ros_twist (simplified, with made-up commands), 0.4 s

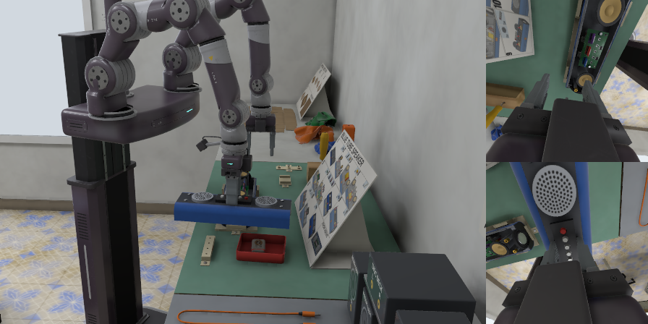R 415 -167 176, 0 0 -100, 25 -97 0, 38. L 349 185 188, 0 0 -100, -94 -35 0, 66. Base. Camera 919 -1271 697, -37 87 -33, 92 40 1

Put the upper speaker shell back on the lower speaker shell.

right_twist: {linear: {x: 0.000, y: 0.000, z: 0.000}, angular: {x: 0.00, y: 0.00, z: 0.00}}
right_gripper: {position: 0.028}
left_twist: {linear: {x: 0.000, y: 0.000, z: 0.000}, angular: {x: 0.00, y: 0.00, z: 0.00}}
left_gripper: {position: 0.066}
cmd_vel: {linear: {x: -0.023, y: 0.036}, angular: {z: 0.001}}
